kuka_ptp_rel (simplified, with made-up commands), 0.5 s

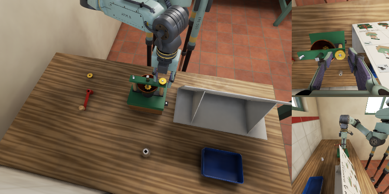R joints 68 111 -67 122 120 -97 67, 582 0 212, 0 0 -100, 11 99 0, 45. Torso joints 618. Base. Camera 932 11 725, -45 -11 -89, -19 98 -2

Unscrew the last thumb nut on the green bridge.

PTP_REL {A1 -0.09, A2 -0.23, A3 -0.58, A4 0.34, A5 -0.46, A6 0.43, A7 0.17}
GRIP(19.1)
